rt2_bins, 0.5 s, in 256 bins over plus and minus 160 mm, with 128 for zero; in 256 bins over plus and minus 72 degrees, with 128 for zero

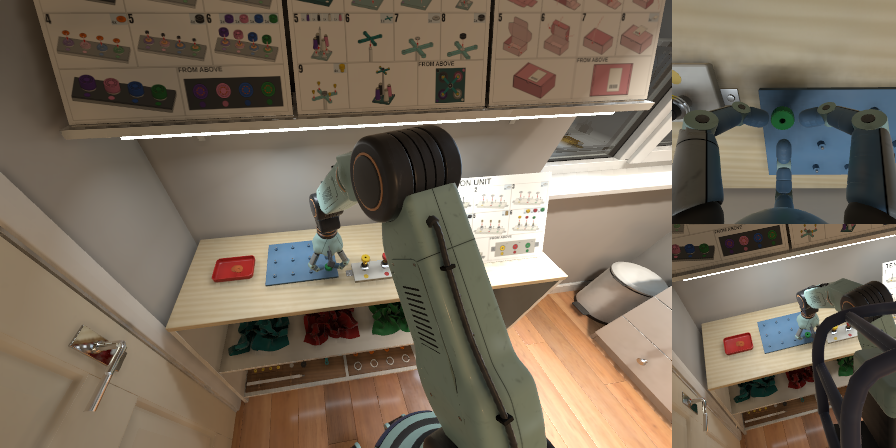R 509 -11 38, 0 0 -100, 73 68 0, 36, tips 0 -26 133, 23 13 132, -23 13 132. Base. Head -25 42. Camera 48 175 666, 67 -31 -67, -42 -91 0

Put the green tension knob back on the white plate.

0 128 128 116 128 128 129 189 128 128 128 128 128 128 128 128 128 128 128 128 128 128
